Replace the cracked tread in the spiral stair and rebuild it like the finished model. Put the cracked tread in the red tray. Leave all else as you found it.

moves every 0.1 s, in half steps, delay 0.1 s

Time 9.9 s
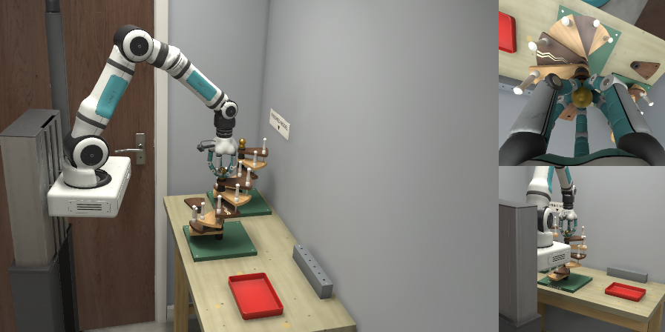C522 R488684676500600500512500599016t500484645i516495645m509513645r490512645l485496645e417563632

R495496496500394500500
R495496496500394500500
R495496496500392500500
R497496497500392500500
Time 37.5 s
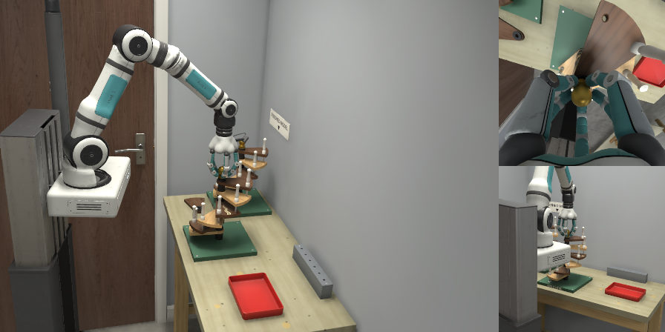C522 R488683676500600500451500413030t500477647i522493647m514519646r486519647l478493647e417563631

R497498497501556498500t500505500i495501500m497496500r503496500l505502500
R496498498500528500500t500505500i495501500m497496500r503496500l505501500
Rt500500499i495501500m497496500r503496500l506501500
R499498497500494500500t500500499i495502500m497496500r503496500l506502500
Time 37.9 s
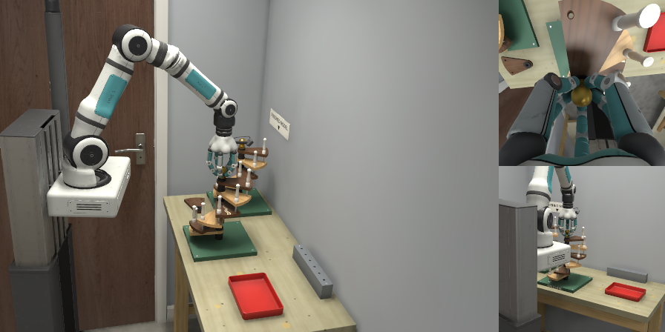C522 R488683676500600500430500429022t500480647i518494647m511515647r489515647l483494647e416563631

R497498497500486500500t500503499i497501499m499498499r501498499l503501499
R497500497500460500500t500515493i481506488m489485488r511485488l519506487
R499500497500424500500t500525485i467510474m481473475r520474475l533511473
R499498497500402500500t500530478i461512464m477468466r523469466l538514464
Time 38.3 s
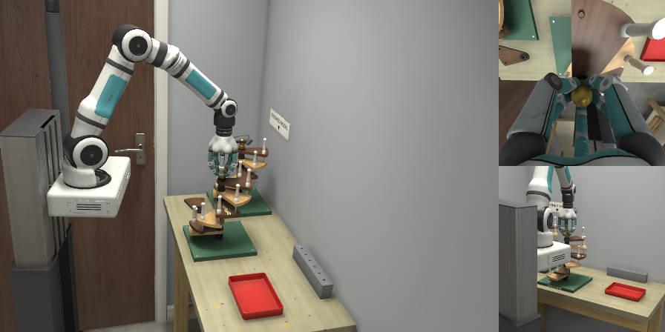C522 R488683676500600500455500411016t500483646i516496646m509514646r490512646l485494646e417563631

R497496497500396500500t500528480i462511466m479468468l537514466
R497496497500394500500r523470468
R497496497500394500500
R497496497500394500500i462510467l536515467
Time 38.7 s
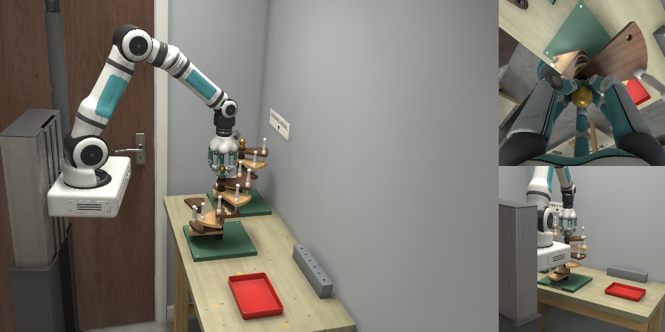C522 R488683676500600500530500405016t500484645i516496646m508514645r491512645l486494646e416563631

R497496497500394500500
R497496497500396500500
R497496497500396500500
R497496497500394500500
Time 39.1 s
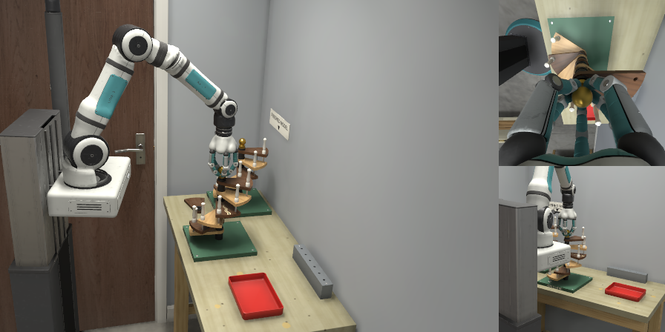C522 R488683676500600500588500453016t500484645i516496646m509514646r491513645l486495646e416563631

R497496497500394500500
R497496497500394500500
R497496497500394500500
R497496497500394500500
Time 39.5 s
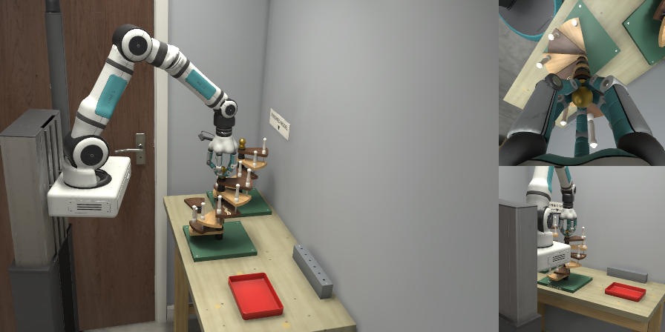C522 R488683676500600500596499529016t500484645i516497646m509514646r491513645l486495646e416563631

R496496498498396499500t500527480i462509466m480467468l535516467
R496496498498396499500
R497496497500394500500
R497496497500394500500
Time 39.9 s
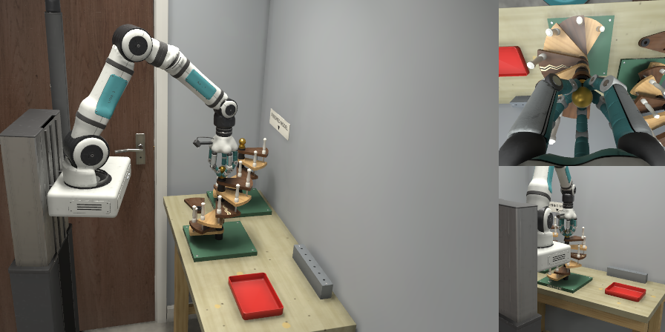C522 R488683676500600501548499588016t500484645i516496646m509514646r491513646l485495646e416563631

R497494497498394499500
R494494498498394499500
R495494496498394499500
R495494496500394500500
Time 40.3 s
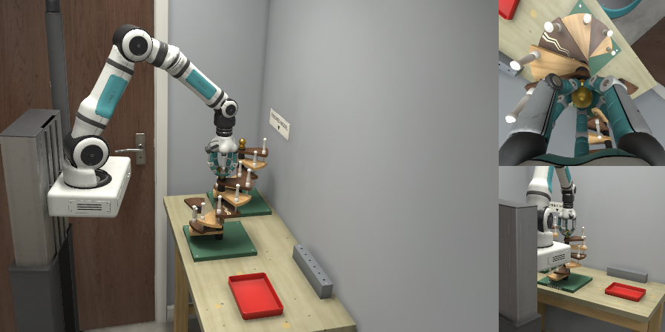C522 R488683676500600500472500596016t500484645i515496646m509514646r491513646l485495646e416563631

R495492496500394500500
R497494497500396500500
R497496497498396499500i462509467l535516468
R497496497498394499500
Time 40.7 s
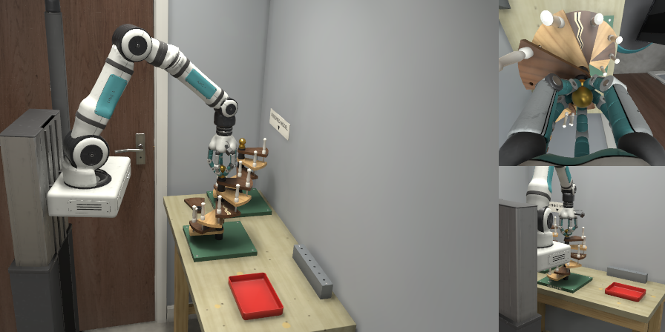C522 R488682676500600500408500540016t500484645i516496646m509514646r491513645l486496646e416563631

R495496496500394500500
R497496497500394500500
R497496497500404500500
R497496497500442500500
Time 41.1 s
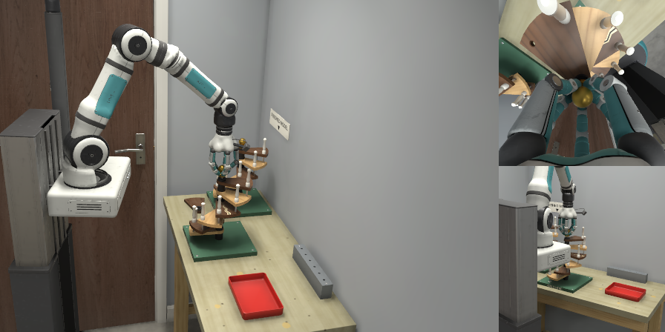C522 R488682676500600500403500475016t500484645i516496646m509514646r491513645l486496646e416563631

hold
R497498497l534517469
hold
R497496497
R497486497
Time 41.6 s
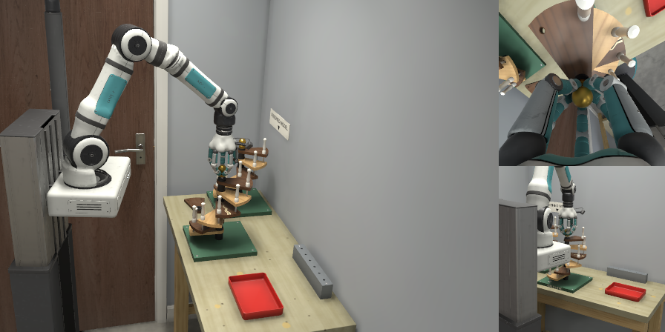C522 R488682676500600500406500467016t500484645i516496646m509514646r491513645l485496646e416563631

R497478497
R497474497
R499476497
R498484499
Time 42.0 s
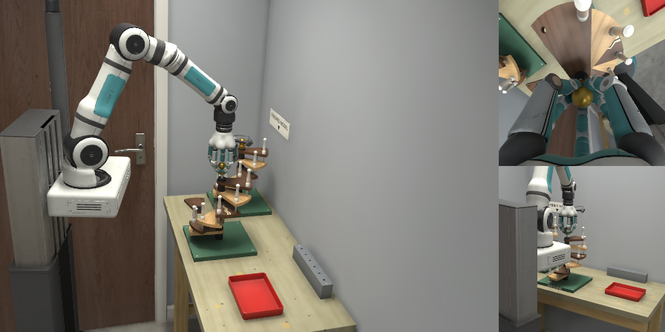C522 R488678676500600500406500467016t500485645i516496646m509514646r492513645l486496646e414562630

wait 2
Rt500528479l534516470
R499496497
hold
R498496495
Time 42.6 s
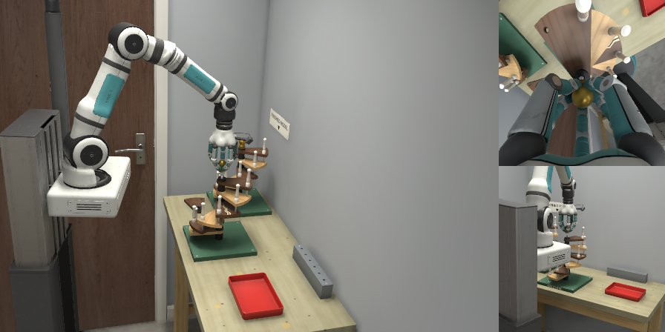C522 R488677676500600500406500467016t500485645i516496646m509514646r492513645l486496646e414561630

R498494495
hold
hold
hold
R495498476500514500500
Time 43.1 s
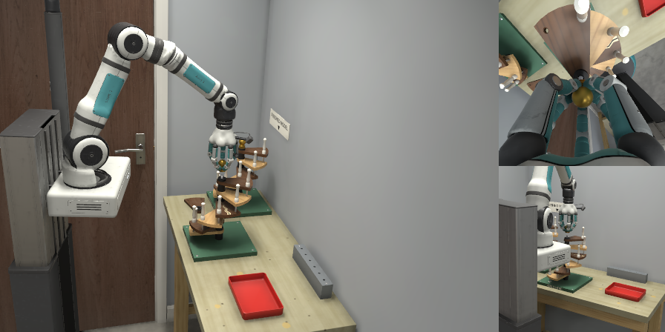C522 R488676676500600500406500467016t500485645i516496646m509514646r492513645l486496646e414561629

R493500451500530500500
R487500423500548500500
R487502403500562500500
R484512395500570500500
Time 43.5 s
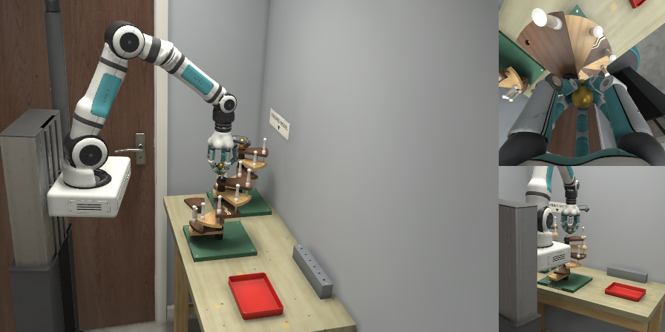C522 R486677664500600500400500493016t500485645i516496646m509514646r492513645l486496646e409559623

R486522396500572500500
R486532401500572500500
R487540403498572499500i462510467l533516471
R485552407498572499500
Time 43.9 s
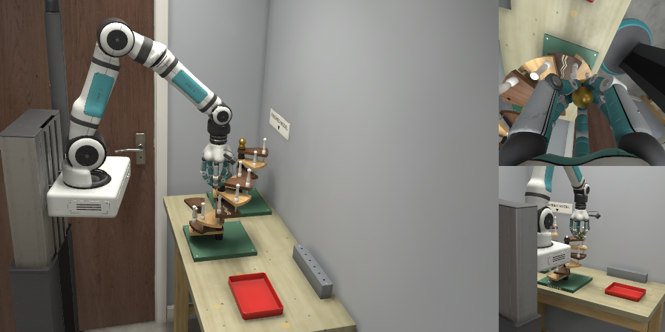C522 R484683643500600501411500545016t500485645i516496646m509514646r492513645l486496646e407557618

R487562414500572500500
R489570424500572500500
R491576435499572502500
R491584449498574499500
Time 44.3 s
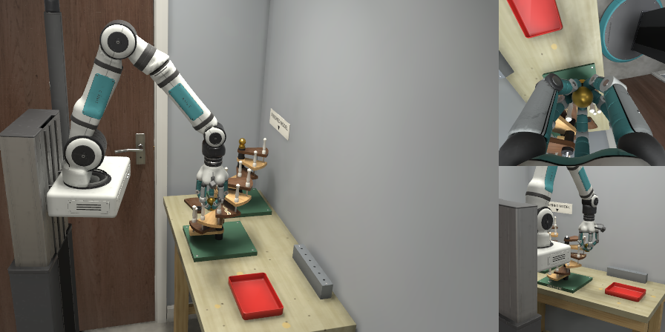C522 R481697625500600501447499585016t500485645i516496646m509514646r492513645l486496646e415560615

R492592462498574499500
R495598476500572500500
R498602488500572500500
R498604495500572500500
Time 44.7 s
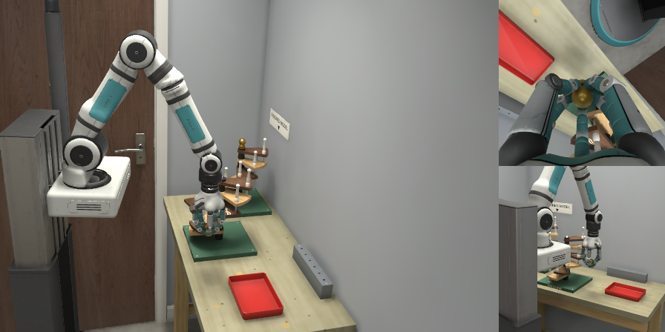C522 R481721618500600501506499600016t500485645i516496646m509514646r492513645l486496646e432569614

R497606497500572500500
R496604498499572497500
R498598499499566497500
R498580499501546498500
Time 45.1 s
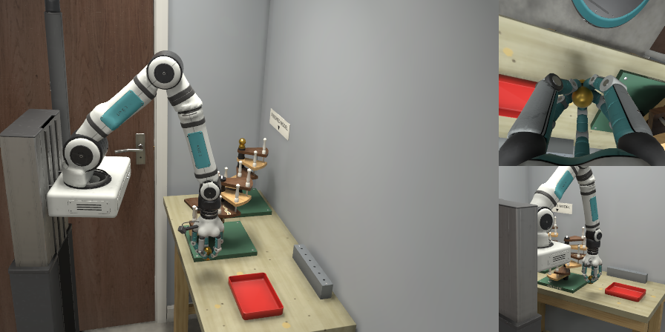C522 R480741618500600500550500587016t500485645i516496646m509514646r492513645l486496646e450584616

R498560499500526500500t501528478i462511467m479467467l532517472
R499538497500512500500
R496524498
R498510499
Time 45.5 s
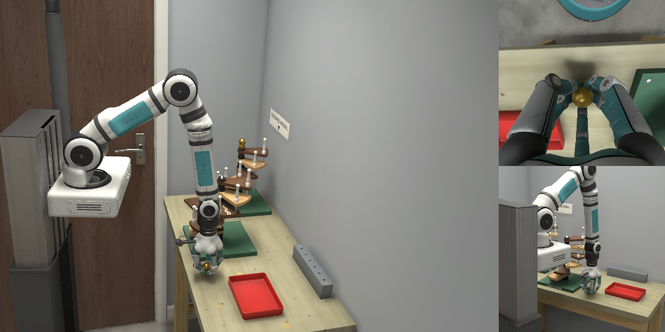C522 R481753618500600500565500576016t500485645i516496646m509514646r492513645l485497646e456592616

hold
hold
hold
Rt500515490i479506486m488481486r512482486l518509488
R499498497t500499500i499500500m500499500r500499500l501500500
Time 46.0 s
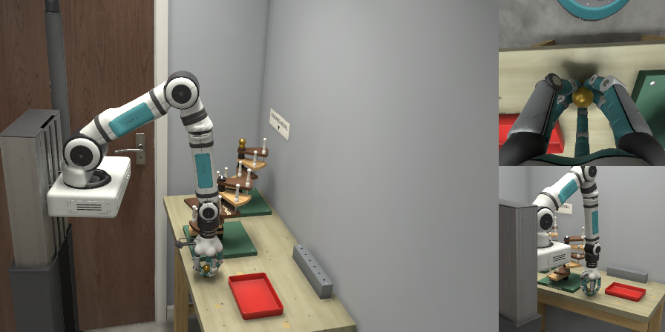C522 R481754618500600500565500576016t500485645i516496646m510514646r492514646l485497646e456592616

Ri501500500m500501500r500501500l499500500
hold
Rt500500499m500500499r500500499l500501499
Ri500500499m500500499r500500499l499500499
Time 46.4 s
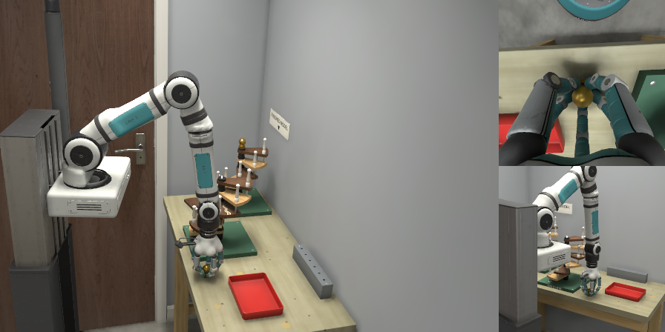C522 R481754618500600500564500576021t500482645i518496646m511516646r490516646l483495646e456592616

Rt500496499i504498499m503503499r497503499l495499499
Rt500490501i510496500m506507500r493508500l489496500
Rt500488501i511495500m507508500r493508500l489496500
Rt500493502i506497501m504505501r495505501l493497501
